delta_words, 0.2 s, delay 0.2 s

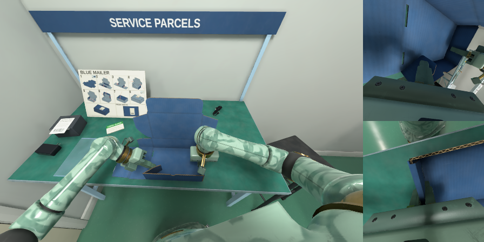R 92 552 247, 1 100 0, -100 1 3, 9. L -130 534 228, 69 72 -4, 72 -69 -3, 0. Base. Head -15 46. Camera 586, 0 72 69, 100 0 0

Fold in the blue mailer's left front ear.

R right 0 tipaway 0 close 9 L left 24 up 39 away 19 tipaway 1 ccw 2
